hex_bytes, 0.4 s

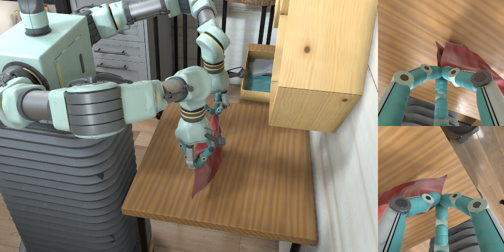R 18 690 722, 5 100 -6, -97 3 -24, 0, tips 0 -9 145, 5 4 144, -7 5 143. L 85 688 963, 7 100 2, 70 -4 -72, 1, tips 0 9 145, 7 -2 144, -8 -4 145. Base. Camera 846, 0 62 79, 100 0 0

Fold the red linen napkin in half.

7EC98F7B781789AA3AFFF8008008008008008008008008007A19257D1769867A38FFF800800800800800800800800800800800800
